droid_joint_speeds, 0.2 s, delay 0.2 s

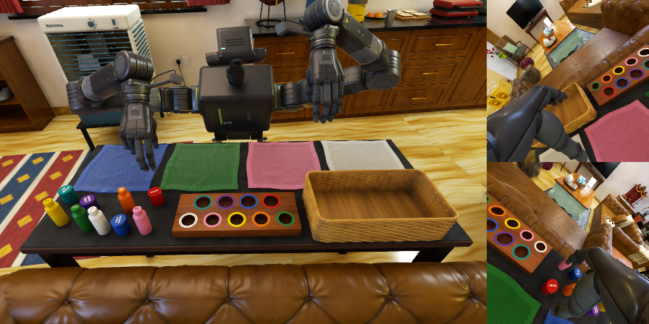R joints 144 56 -78 112 -91 94 -128, 541 -221 161, 0 0 -100, 100 9 0, 80, tips 15 -1 124, 24 94 126, 6 95 125, -10 40 66, -22 39 60. L joints 159 50 -76 107 100 -107 59, 476 208 258, 0 0 -100, -100 0 0, 96, tips 15 12 123, 21 -106 124, 4 -106 125, -13 -107 122, -28 -104 102. Torso joints 39. Base. Camera 1077 21 572, -77 0 -64, 1 100 -2

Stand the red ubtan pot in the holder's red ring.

[-0.23, 0.19, -0.15, 0.19, -0.20, -0.36, -0.09, 0.34, 0.000, 0.018, 0.000, 0.000, -0.013, 0.000, 0.000, -0.019, 0.000, 0.000, 0.000, 0.000, 0.000, 0.000, 0.000, -0.02, 0.01, -0.01, 0.01, 0.00, 0.01, 0.01, 0.00, 0.000, 0.000, 0.000, 0.000, 0.000, 0.000, 0.000, 0.000, 0.000, 0.000, 0.000, 0.000, 0.000, 0.000, 0.000, 0.004, 0.000, 0.000, 0.00]
